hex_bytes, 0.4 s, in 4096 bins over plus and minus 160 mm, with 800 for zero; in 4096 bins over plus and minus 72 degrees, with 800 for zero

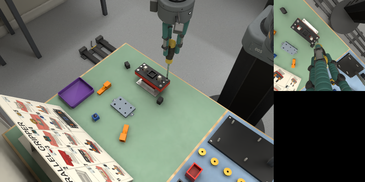R 95 570 572, 0 100 0, 74 0 68, 31. Base. Camera 809, -3 82 57, 100 3 0

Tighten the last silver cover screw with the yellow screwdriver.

7EE7EB7FB8097FC261D3C800800800
